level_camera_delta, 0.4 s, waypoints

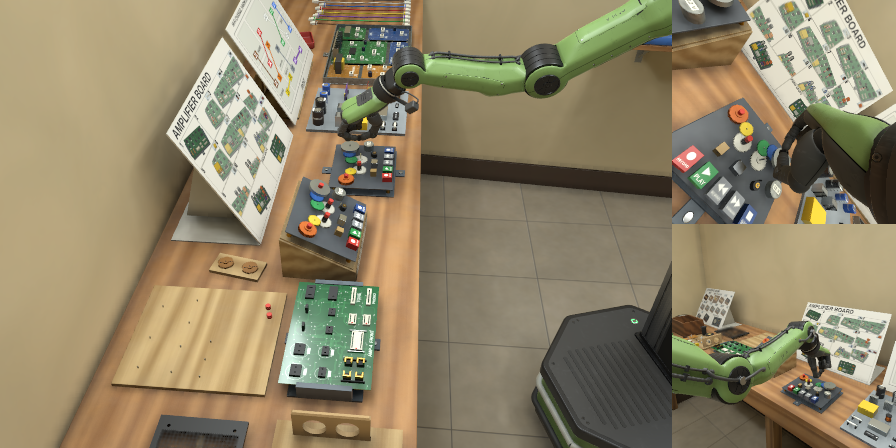R 33 819 1284, -2 97 26, -100 1 -8, 0, tips 19 35 106, 19 55 108, 6 45 65, -10 42 58. Base. Camera 894, -1 64 77, 100 2 0

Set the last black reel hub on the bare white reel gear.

R499509499500500501501t501504498i501496498m500500500r500500500 B500500500
